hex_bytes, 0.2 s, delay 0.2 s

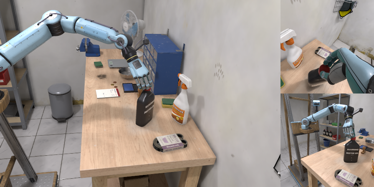R 66 533 1023, 32 93 18, 42 3 -91, 22, tips 19 27 124, 23 63 125, 4 66 125, -12 60 122, -27 62 110. Camera 1649, 3 50 87, 100 -6 0

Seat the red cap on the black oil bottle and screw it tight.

8048018017668119A1EA97F77D381180180F807800800800800800800800800800
